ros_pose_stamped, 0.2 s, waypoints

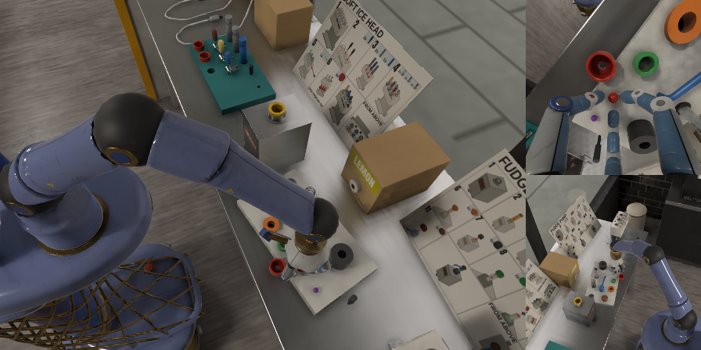R 526 -256 53, 0 0 -100, 93 36 0, 28, tips 0 -23 146, 18 10 145, -19 11 145. Camera 343 -461 847, 19 50 -84, 94 -34 1
pose: {position: {x: 0.5257, y: -0.2558, z: 0.0532}, orientation: {x: 0.567, y: 0.824, z: 0.001, w: 0.001}}
gripper: {position: 0.0280}
thumb: {thumb_x: 0.0000, thumb_y: -0.0228, thumb_z: 0.1456}
index: {index_x: 0.0182, index_y: 0.0104, index_z: 0.1450}
middle: {middle_x: -0.0193, middle_y: 0.0112, middle_z: 0.1450}

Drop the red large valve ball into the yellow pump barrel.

pose: {position: {x: 0.5258, y: -0.2559, z: 0.0480}, orientation: {x: 0.567, y: 0.824, z: 0.001, w: 0.001}}
gripper: {position: 0.0332}
thumb: {thumb_x: 0.0000, thumb_y: -0.0247, thumb_z: 0.1474}
index: {index_x: 0.0218, index_y: 0.0120, index_z: 0.1463}
middle: {middle_x: -0.0216, middle_y: 0.0126, middle_z: 0.1469}
